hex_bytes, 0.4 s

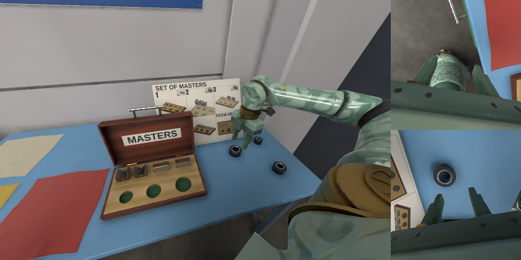R 178 361 385, -6 100 -4, 44 0 -90, 50. L -403 352 -41, 0 100 2, 36 -1 93, 70. Base. Head -38 38. Camera 1261, 0 62 79, 100 0 0

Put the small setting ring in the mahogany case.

C257778187FE86B73C8328008008008008008005E2800800800800800
